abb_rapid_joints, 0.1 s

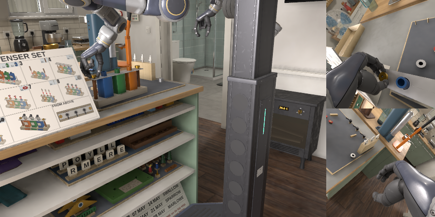R joints 92 70 -57 113 84 -90 -2, 387 -374 1146, 0 0 -100, 97 26 0, 34, tips 15 22 124, 24 72 126, 6 71 125, -10 40 66, -21 39 59. L joints 63 99 -108 118 53 -81 111, 436 313 1026, 0 0 -100, -68 -73 0, 16, tips 19 -31 124, 25 -63 125, 6 -60 124, -10 -40 59, -21 -40 53. Torso joints 662. Base. Camera -579 916 1247, 67 -67 -32, -71 -70 -3
T_ROB_R: MoveAbsJ [92.2,69.9,-56.7,113.0,83.7,-90.5,-2.4], vmax, fine, tool0;
T_ROB_R: g_MoveTo 34.3;
T_ROB_R: Set_thumb [14.9,22.2,124.2];
T_ROB_R: Set_index [23.7,71.6,125.6];
T_ROB_R: Set_middle [6.2,71.4,125.2];
T_ROB_R: Set_ring [-9.9,40.1,65.8];
T_ROB_R: Set_little [-21.1,39.4,59.1];
T_ROB_L: MoveAbsJ [62.7,99.2,-107.8,118.4,53.3,-80.7,111.0], vmax, fine, tool0;
T_ROB_L: g_MoveTo 15.8;
T_ROB_L: Set_thumb [19.0,-31.1,124.1];
T_ROB_L: Set_index [24.6,-63.4,125.4];
T_ROB_L: Set_middle [5.8,-60.3,124.0];
T_ROB_L: Set_ring [-9.8,-40.1,58.7];
T_ROB_L: Set_little [-21.3,-39.9,53.0];
Set_torso [661.9];
Set_base [0.0,0.0,0.0];

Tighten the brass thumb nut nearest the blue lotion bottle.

T_ROB_R: MoveAbsJ [92.1,69.9,-56.7,113.0,83.6,-90.4,-2.4], vmax, fine, tool0;
T_ROB_R: g_MoveTo 34.4;
T_ROB_R: Set_thumb [15.1,22.3,124.2];
T_ROB_R: Set_index [23.6,71.6,125.6];
T_ROB_R: Set_middle [6.2,71.5,125.2];
T_ROB_R: Set_ring [-10.0,40.0,65.7];
T_ROB_R: Set_little [-21.5,39.3,58.5];
T_ROB_L: MoveAbsJ [70.9,100.5,-108.6,120.8,49.7,-65.5,92.9], vmax, fine, tool0;
T_ROB_L: g_MoveTo 0.8;
T_ROB_L: Set_thumb [16.5,-53.6,115.1];
T_ROB_L: Set_index [21.4,-49.4,120.4];
T_ROB_L: Set_middle [5.8,-53.7,121.0];
T_ROB_L: Set_ring [-9.8,-41.2,56.7];
T_ROB_L: Set_little [-21.2,-41.0,51.3];
Set_base [-0.2,-0.1,0.0];
